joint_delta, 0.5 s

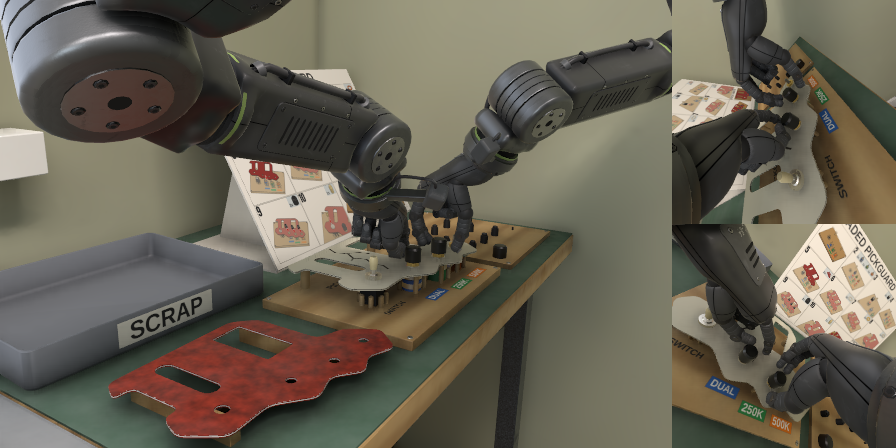R joints 54 40 -93 115 17 -70 79, 443 -79 52, 0 -1 -100, 98 19 0, 33, tips 12 17 104, 20 62 105, 5 62 105, -8 33 55, -18 33 50. L joints 53 35 -92 105 28 -42 30, 450 14 32, 14 2 -99, -55 83 -6, 0, tips 27 -66 79, 25 -97 100, 5 -33 54, -8 -32 50, -19 -32 46. Torso joints 849. Base. Camera -68 461 273, 78 -57 -26, -59 -81 1

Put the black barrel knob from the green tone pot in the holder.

R499499500495500504499490t500506500i500494500m500494500r500501500l500501500 L508484485481519476488501t501499500i499532506m500500500r500500500l500500500 T499 B500500500
